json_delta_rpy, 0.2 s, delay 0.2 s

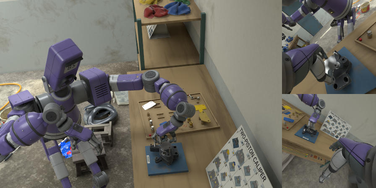R 481 -54 1089, 0 1 -100, 67 74 1, 96, tips 15 -12 123, 21 106 124, 4 106 125, -13 107 122. L 522 324 924, 9 -5 -99, 54 84 1, 28, tips 16 -18 107, 16 -77 108, 7 -44 67, -10 -41 60. Base. Camera 1479 -371 2014, -71 43 -55, 56 83 -7

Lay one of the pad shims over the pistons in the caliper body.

{"left": {"position": {"x": -0.1, "y": 0.1, "z": -3.5}, "grip": 0.13}}
